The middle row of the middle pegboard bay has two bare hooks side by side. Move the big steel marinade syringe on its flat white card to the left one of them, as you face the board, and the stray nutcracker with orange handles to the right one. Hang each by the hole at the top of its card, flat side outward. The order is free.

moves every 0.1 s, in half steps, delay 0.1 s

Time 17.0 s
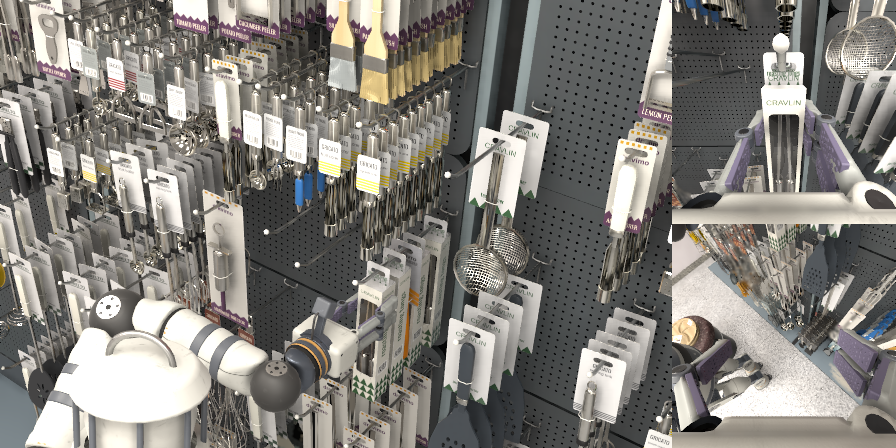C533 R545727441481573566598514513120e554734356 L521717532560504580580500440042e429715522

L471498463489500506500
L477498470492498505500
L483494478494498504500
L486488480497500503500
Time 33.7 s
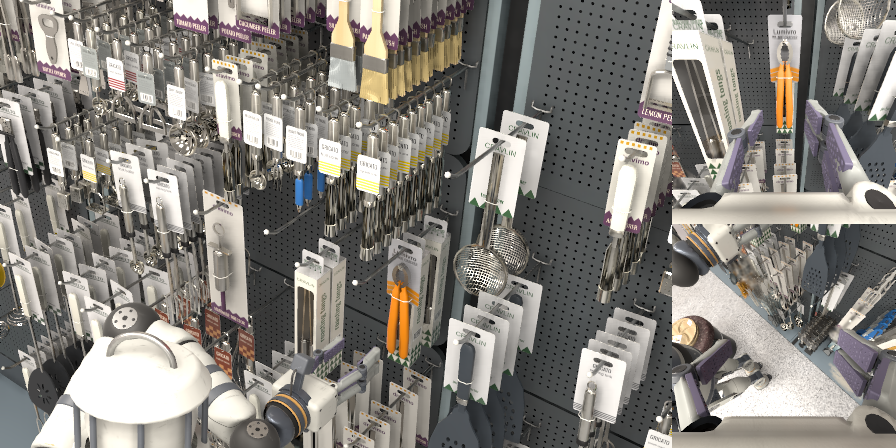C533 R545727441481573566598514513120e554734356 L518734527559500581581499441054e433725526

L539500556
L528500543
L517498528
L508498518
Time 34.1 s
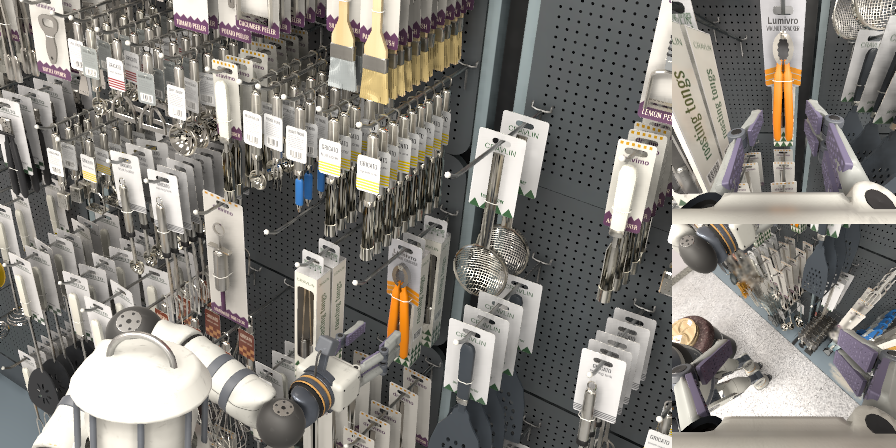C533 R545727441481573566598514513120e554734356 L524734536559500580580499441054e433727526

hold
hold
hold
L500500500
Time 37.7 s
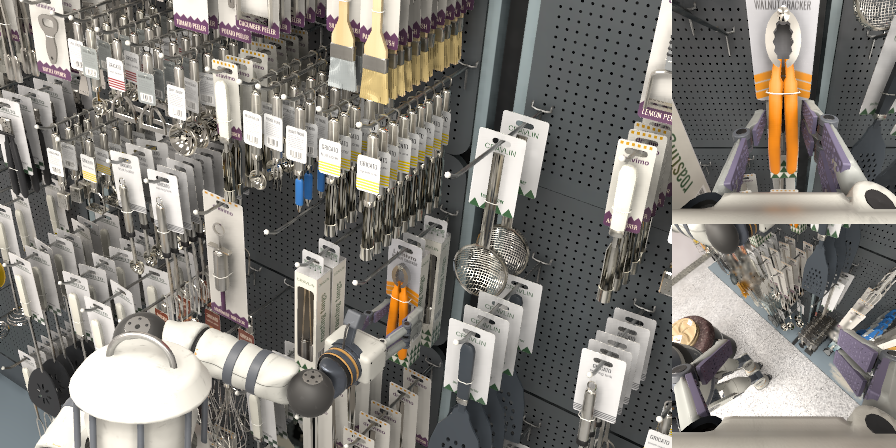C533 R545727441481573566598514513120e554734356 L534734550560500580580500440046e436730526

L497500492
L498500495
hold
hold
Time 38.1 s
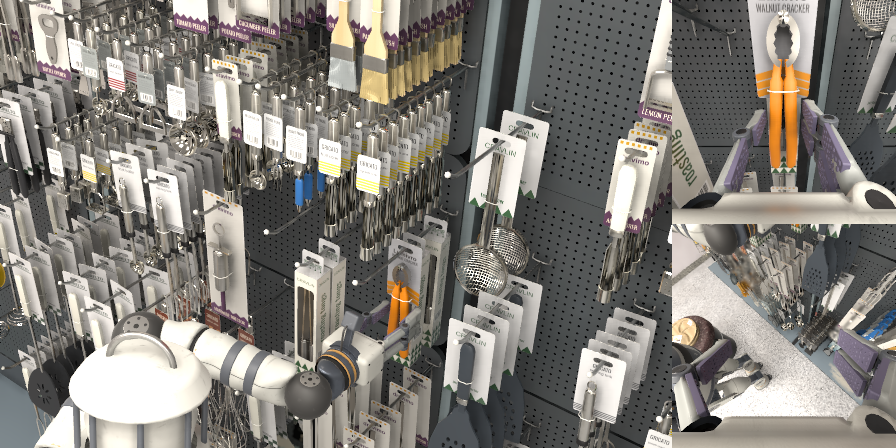C533 R545727441481573566598514513120e554734356 L533734549560500580580500440046e435729526

hold
L498500499500500500493
L497500497
hold
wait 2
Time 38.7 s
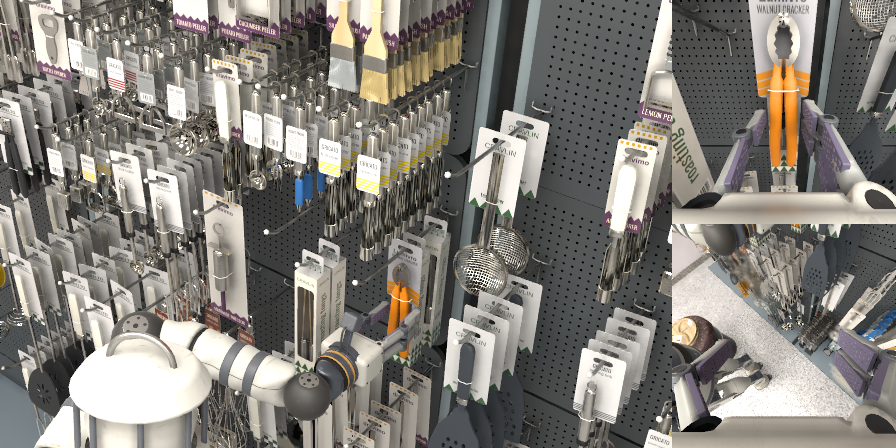C533 R545727441481573566598514513120e554734356 L533734548560500580580500440046e435729526

hold
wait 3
L503500503500500500461
L505500508
L505500508
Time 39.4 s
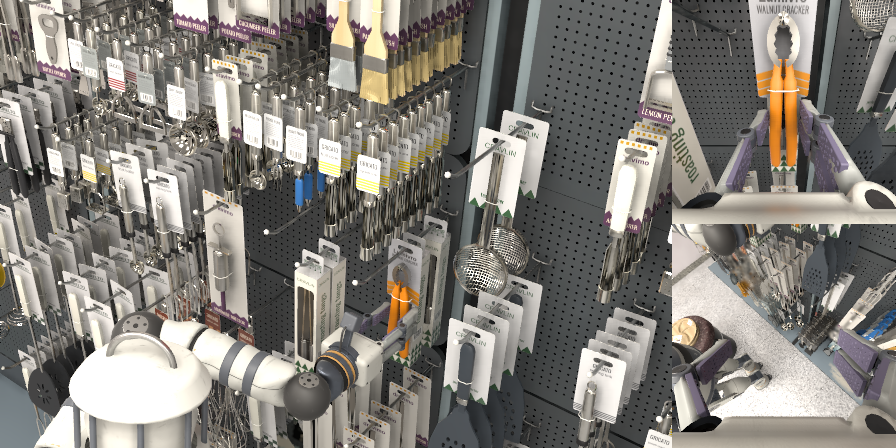C533 R545727441481573566598514513120e554734356 L533734548560500580580500440039e435729526

hold
hold
hold
hold
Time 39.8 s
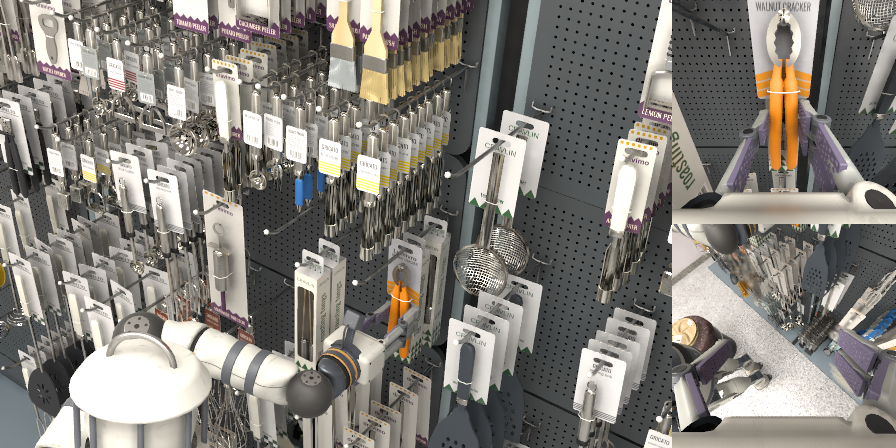C533 R545727441481573566598514513120e554734356 L534734549560500580580500440034e436729526

hold
L493498491502500501500
L483498478
L470496461499500502500
L462496449497500503500
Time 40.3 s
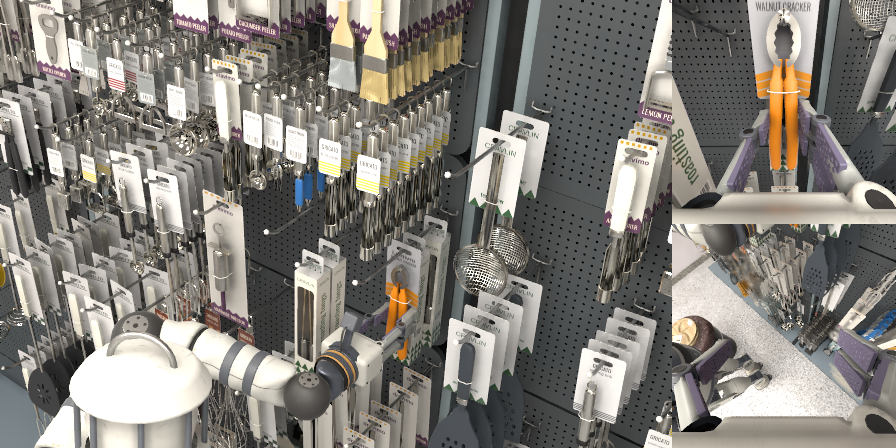C533 R545727441481573566598514513120e554734356 L532734548560500580580500440034e435729526

L458496443494498504500
L457498440493498506500
L455498440492498505500
L456498442492500505500
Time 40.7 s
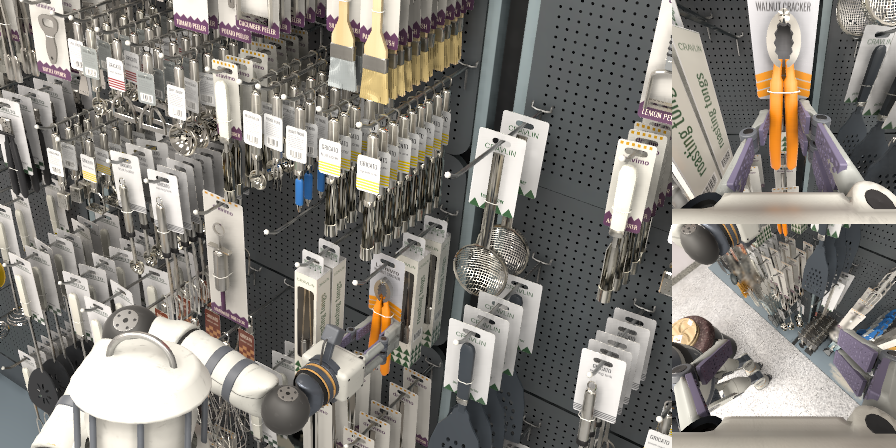C533 R545727441481573566598514513120e554734356 L524733536560505580580501440034e432725526

L462498449493500506500
L469498458494498504500
L476498467496498505500
L480498475497498503500
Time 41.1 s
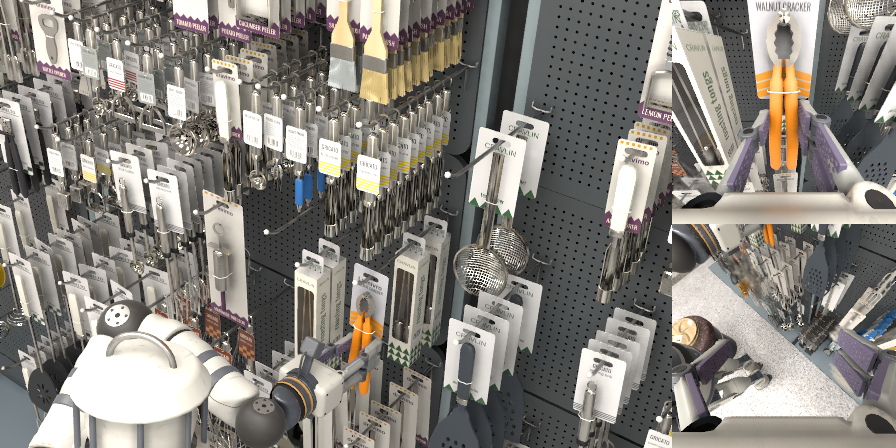C533 R545727441481573566598514513120e554734356 L516733527560510579580500440034e431723525

L485494479497500503500
L486490482
L488488482497500501500
L488488482497500501500
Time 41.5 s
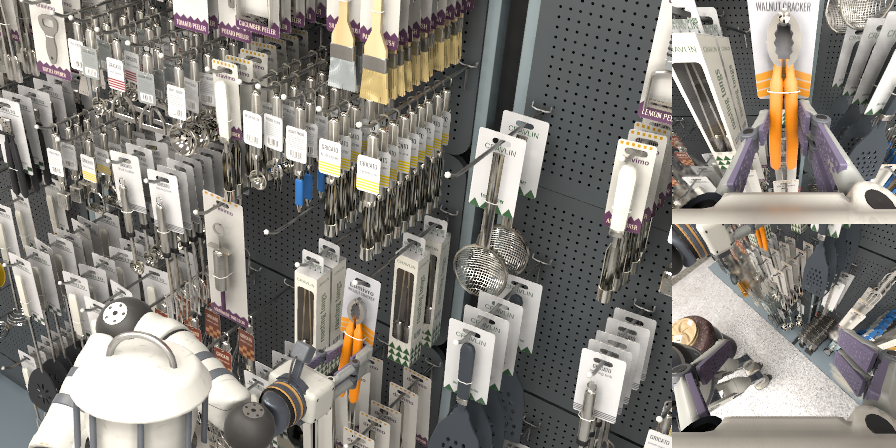C533 R545727441481573566598514513120e554734356 L514732523560513579580501440034e431721525

L489488483497500503500
L488488482e495478490
L488488482497500501500e494474487
L488488482497500501500e494474487
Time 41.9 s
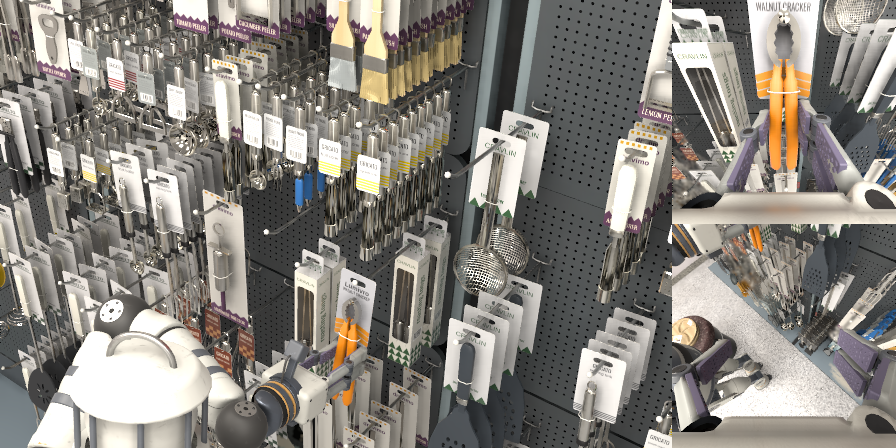C533 R545727441481573566598514513120e554734356 L511730520560515579580501440034e430719523

L488488482e492472486
L485490483497500501500e493474484
L476492484
L466492489
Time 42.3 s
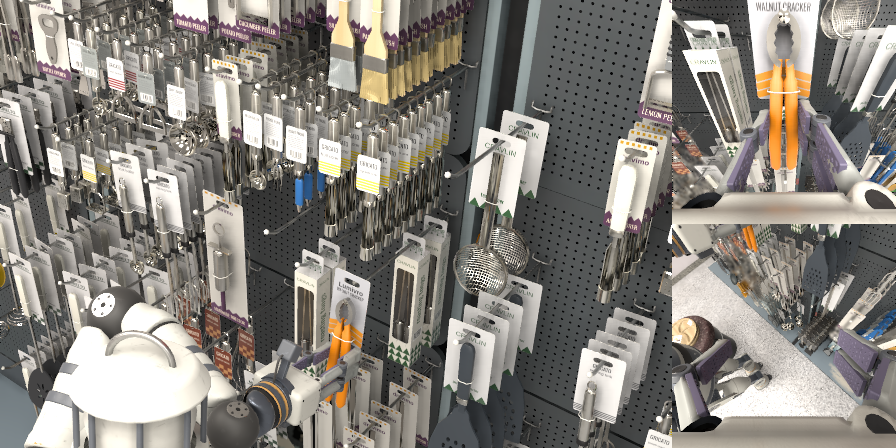C533 R545727441481573565598514513120e554734356 L508728516560517578580500439034e428713521

L447490510
L430492531
L414488550499498502500
L406484560
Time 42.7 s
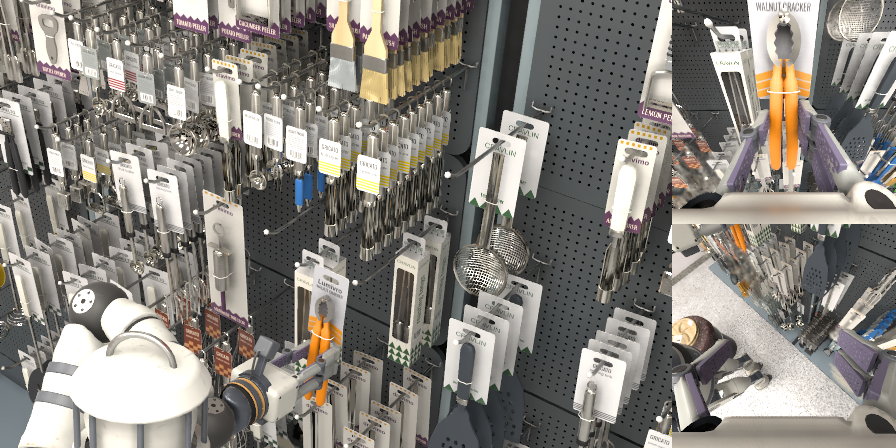C533 R545727441481573566598514513120e554734356 L500727517560517578579500439034e420713523

L405482562494498504500
L407482558492498505500
L422484553
L440490550
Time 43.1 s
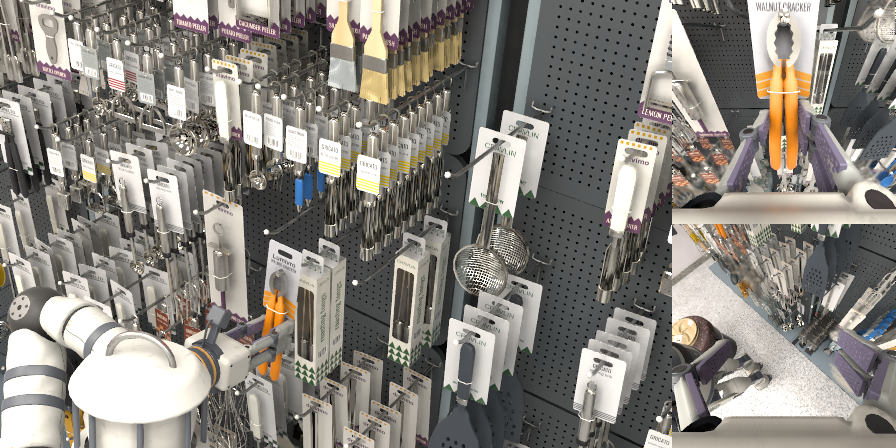C533 R545727441481573566598514513120e554734356 L482724529559521578580500439034e396719526

L464496544
L479498537503498499500
L489500522
L496500509503500499500
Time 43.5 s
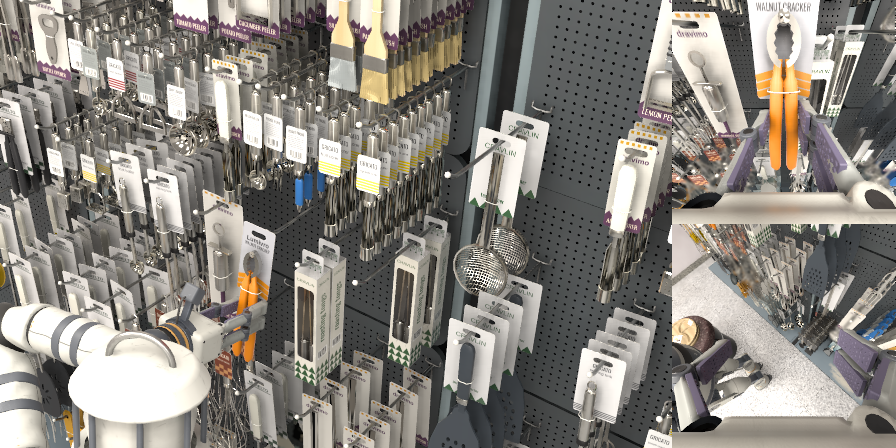C533 R545727441481573566598514513120e554734356 L473722537559522578580500440034e383726526

hold
hold
hold
L507502505
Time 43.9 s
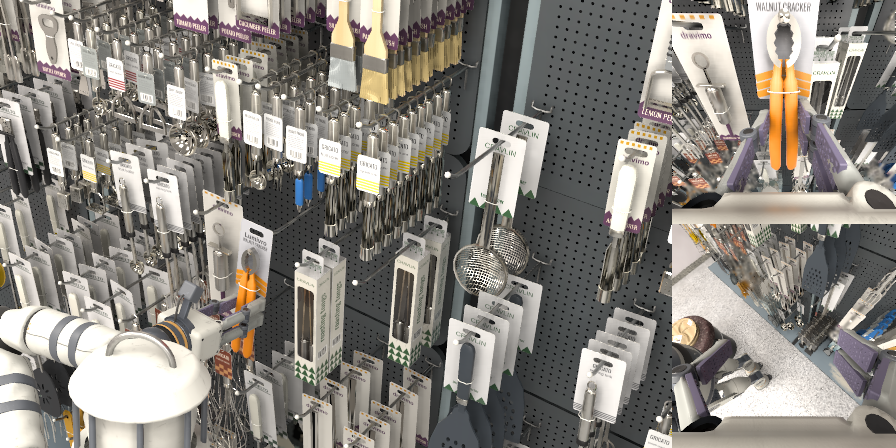C533 R545727441481573566598514513120e554734356 L473722539559521578580500440034e382727525

L512504509497500501500
L516508515498502499500
L513508516
L511510517503502497500
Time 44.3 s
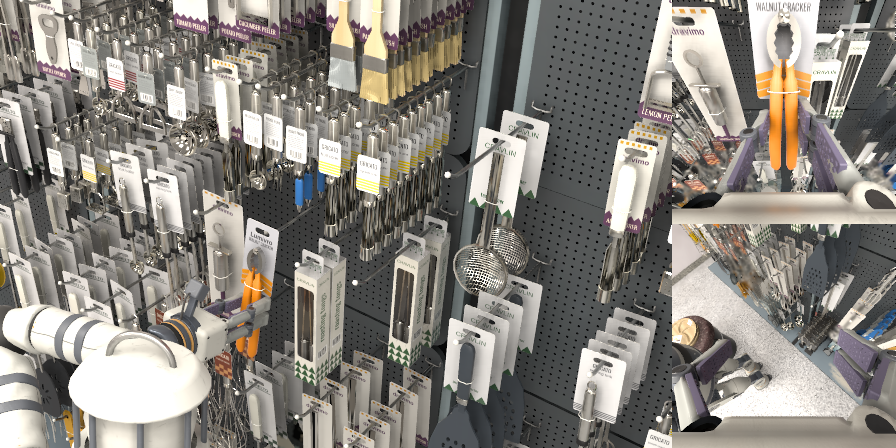C533 R545727441481573566598514513120e554734356 L475724541559521578580500439034e383728526

L511510515
L513512516503502497500
L512512518503502497500
L511512517503502497500
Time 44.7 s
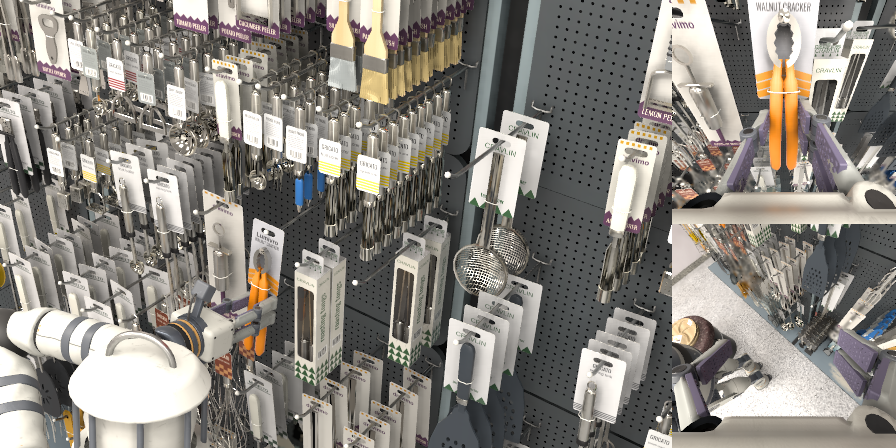C533 R545727441481573566598514513120e554734356 L478726544560519577579500439034e383730527

L511510517503502497500
L511510517503502497500
L512510518505502498500
L514506520505502498500
